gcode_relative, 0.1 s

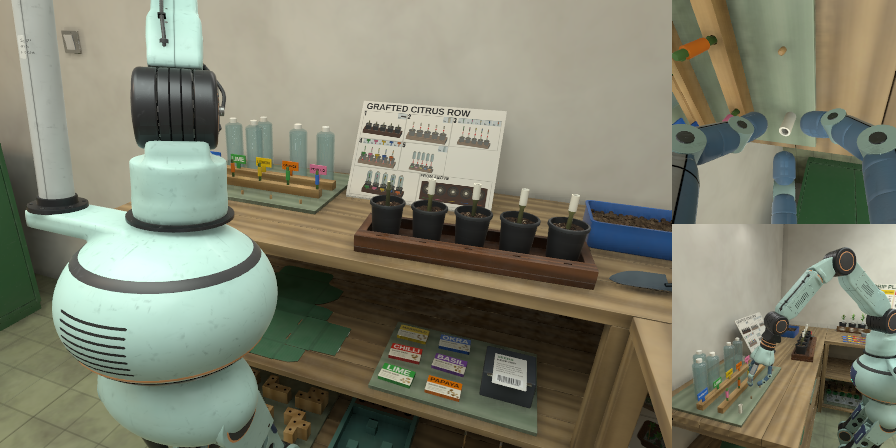R 497 371 122, 29 14 -95, -79 59 -16, 29, tips 0 -23 146, 20 11 147, -20 11 147. Base. Camera -594 -481 474, 86 33 -39, 36 -93 2

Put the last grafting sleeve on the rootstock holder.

G91 G1 X3.3 Y13.0 Z-9.4 A0.1 B-0.3 C0.9 S29.0
